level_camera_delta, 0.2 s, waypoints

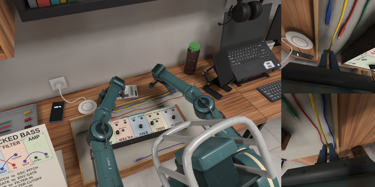R 196 852 867, 49 84 21, -37 -1 93, 8. L -215 855 692, -50 84 -20, 37 1 -93, 8. Base. Camera 919, 0 71 70, 100 0 0

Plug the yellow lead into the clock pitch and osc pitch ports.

R504462497499505514492 L501467497508496488492 B500500500
